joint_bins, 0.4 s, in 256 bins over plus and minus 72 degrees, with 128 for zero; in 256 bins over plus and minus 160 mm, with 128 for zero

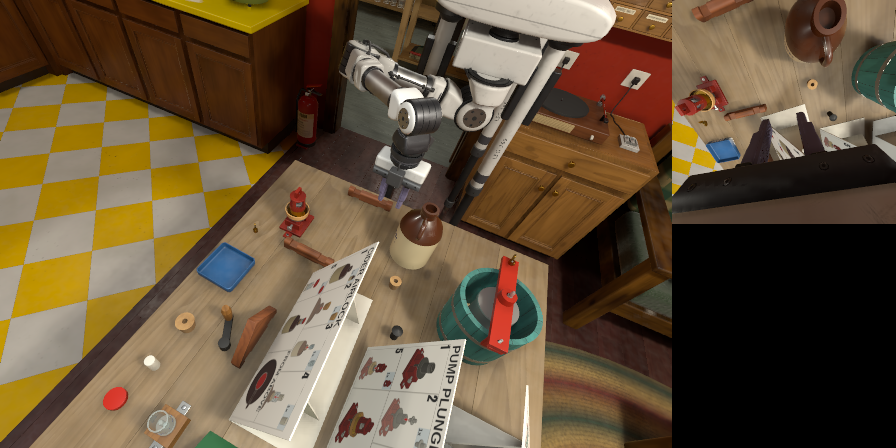R joints 78 102 -74 116 -72 98 49, 635 -128 1066, 0 0 -100, 14 99 0, 35. Torso joints 661. Base. Camera 1208 -119 1613, -62 -14 -77, -35 93 11

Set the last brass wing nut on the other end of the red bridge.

138 132 125 110 127 130 88 82 128 128 128 128
